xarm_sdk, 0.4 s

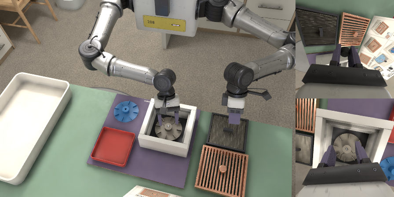R 556 137 113, 47 18 -86, 35 -94 0, 54. L 532 380 188, 39 12 -91, 92 0 39, 23. Base. Camera 1107 296 1062, -54 -23 -81, -29 95 -8
right.set_servo_cartesian([555.5, 136.7, 112.9, -179.7, -30.5, 20.4])
right.set_gripper_position(488)
left.set_servo_cartesian([532.2, 379.7, 187.7, 156.7, -6.3, 92.5])
left.set_gripper_position(209)
base.move(0.0, 0.0, 0.0)

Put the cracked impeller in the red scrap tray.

right.set_servo_cartesian([555.4, 135.7, 66.8, -179.7, -30.5, 20.4])
right.set_gripper_position(416)
left.set_servo_cartesian([531.9, 379.6, 187.6, 156.7, -6.3, 92.5])
left.set_gripper_position(0)
base.move(0.1, 0.1, 0.0)
